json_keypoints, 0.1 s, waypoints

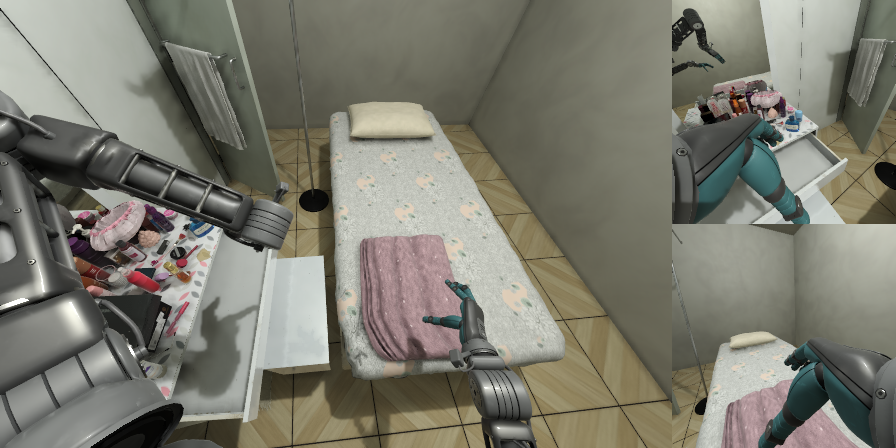R 537 -44 957, 22 64 -73, 96 -2 28, 96, tips 15 -12 123, 21 106 124, 4 106 125, -13 107 122. L 353 427 1078, 39 23 -89, 50 -87 0, 96, tips 15 12 123, 21 -106 124, 4 -106 125, -13 -107 122. Base. Camera 216 47 1562, 45 38 -81, 64 -77 0
{"right": {"points": [510.1, -121.3, 1044.5, 481.3, -43.0, 940.5, 592.7, -45.2, 972.8], "thumb": [14.9, -12.0, 123.1], "index": [21.1, 105.6, 124.2], "middle": [3.9, 106.3, 125.3], "ring": [-12.6, 106.7, 121.6]}, "left": {"points": [306.4, 399.8, 1184.7, 382.1, 376.5, 1077.5, 324.5, 477.1, 1077.7], "thumb": [15.0, 12.0, 123.1], "index": [21.1, -105.6, 124.2], "middle": [4.0, -106.2, 125.3], "ring": [-12.6, -106.9, 121.5]}, "base": [0.0, 0.0, 0.000]}

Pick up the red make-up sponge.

{"right": {"points": [510.1, -120.8, 1044.5, 481.3, -42.6, 940.4, 592.7, -44.7, 972.7]}, "left": {"points": [306.1, 400.1, 1184.7, 382.0, 376.7, 1077.7, 324.5, 477.4, 1077.7]}, "base": [-2.9, 2.9, -0.032]}
